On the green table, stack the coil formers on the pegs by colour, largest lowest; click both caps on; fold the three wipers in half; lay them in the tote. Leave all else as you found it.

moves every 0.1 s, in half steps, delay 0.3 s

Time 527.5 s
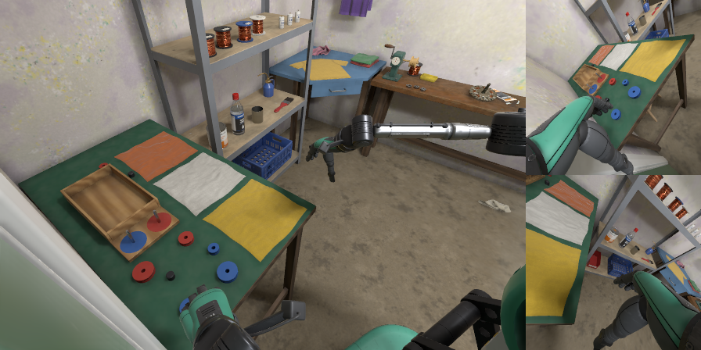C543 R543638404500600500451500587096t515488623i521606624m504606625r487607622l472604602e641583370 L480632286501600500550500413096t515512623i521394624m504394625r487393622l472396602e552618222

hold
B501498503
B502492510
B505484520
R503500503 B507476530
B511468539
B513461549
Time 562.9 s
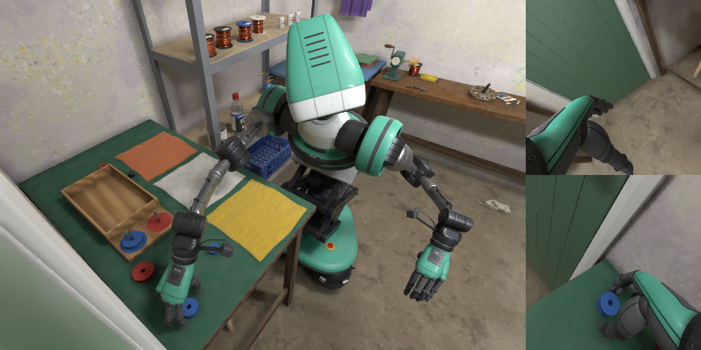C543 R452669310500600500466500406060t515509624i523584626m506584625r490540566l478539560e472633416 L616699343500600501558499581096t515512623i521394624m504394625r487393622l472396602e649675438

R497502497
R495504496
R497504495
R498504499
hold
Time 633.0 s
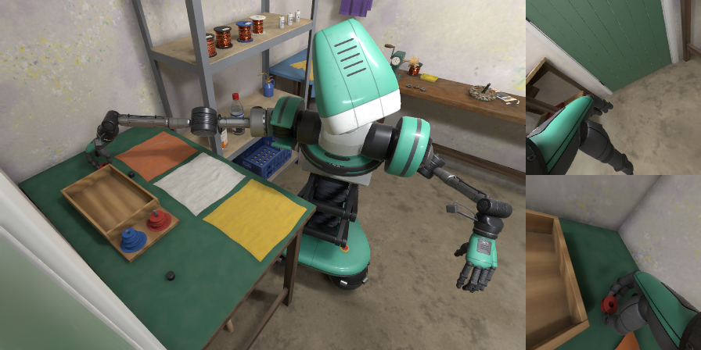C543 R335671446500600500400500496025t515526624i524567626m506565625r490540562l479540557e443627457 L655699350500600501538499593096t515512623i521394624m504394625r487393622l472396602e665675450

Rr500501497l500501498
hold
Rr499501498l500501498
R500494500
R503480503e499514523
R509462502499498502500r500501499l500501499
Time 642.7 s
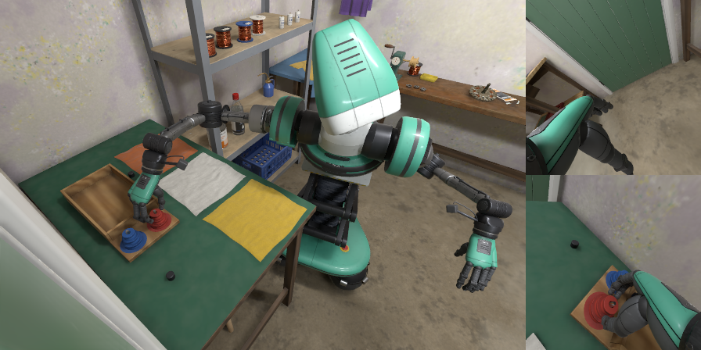C543 R413660375500600500454500411039t515520625i524574625m507573625r490540566l478539559e445631477 L655699350500600501538499593096t515512623i521394624m504394625r487393622l472396602e665675450

R500488500t500504500i499499500
R500472500t500501500i499500500
R496456505500502500500t500504499i500499500m500498500
R491452508500508500500t501510498i500495500m500495499r500500498l500500498
R481462513500518500500t500499500i500498500m500499500r499500500l500499500
R472482521500526500500r500500501l500500501
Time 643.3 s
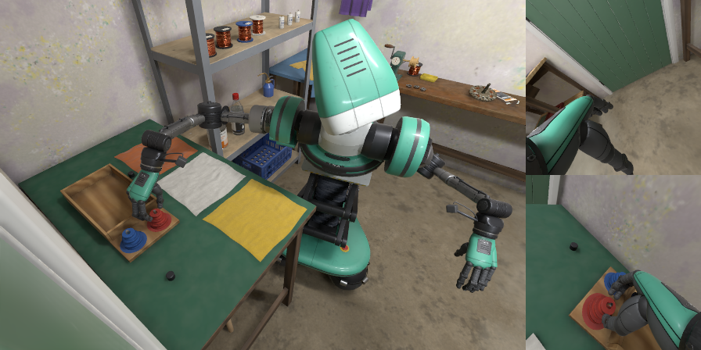C543 R413656375500600500454500411035t515522624i523573625m506572625r490540566l479539559e445632476 L655699350500600501538499593096t515512623i521394624m504394625r487393622l472396602e665675450

R466494526500532500500r500500501
R464498528500534500500
R464498528502534501500
R464498528502532501500
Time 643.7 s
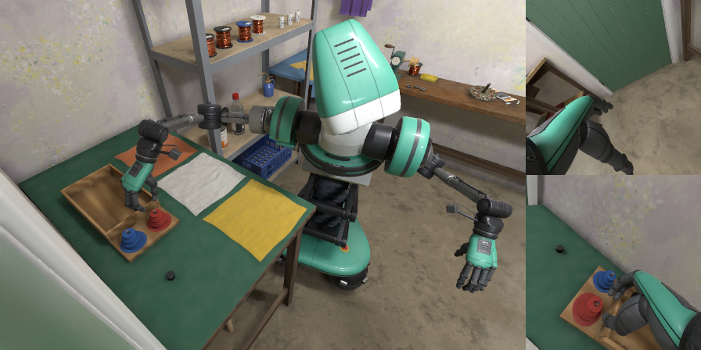C543 R409650379500600500442500419032t515523624i524571625m507571625r490540566l479539559e444632475 L655699350500600501538499593096t515512623i521394624m504394625r487393622l472396602e665675450

R466498526502532501500
R464500525500534500500
R464500525500534500500
R464498528500532500500
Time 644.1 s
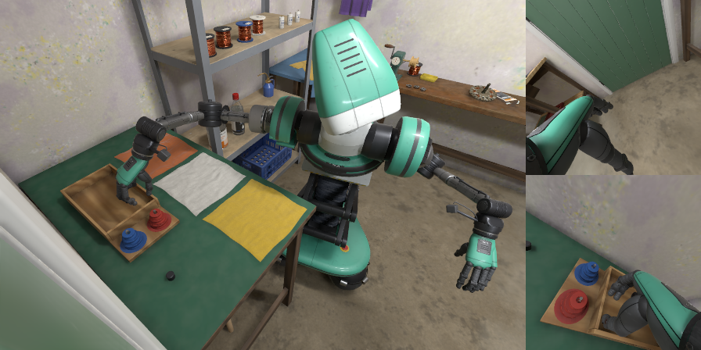C543 R401649384500600500425500434034t515522624i524571625m507571625r490540566l479539560e445630476 L655699350500600501538499593096t515512623i521394624m504394625r487393622l472396602e665675450

R464498528502532501500
R464498528502534501500
R466498526499534502500
R466498526499532502500
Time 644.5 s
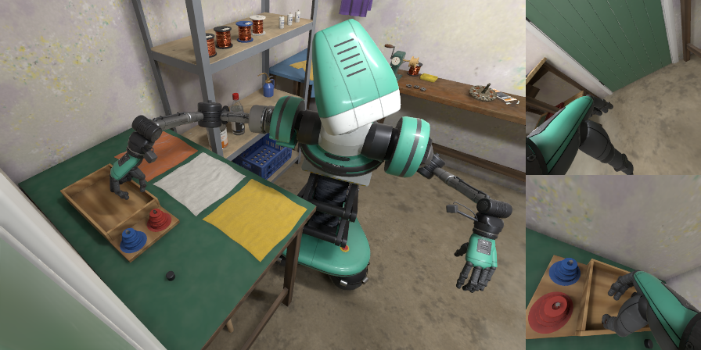C543 R394649389500600500411500454034t515522624i524571625m507571625r490540566l479539560e445631476 L655699350500600501538499593096t515512623i521394624m504394625r487393622l472396602e665675450

R467498527502532501500
R470500530502534501500
R475504534500534500500
R477504538500532500500
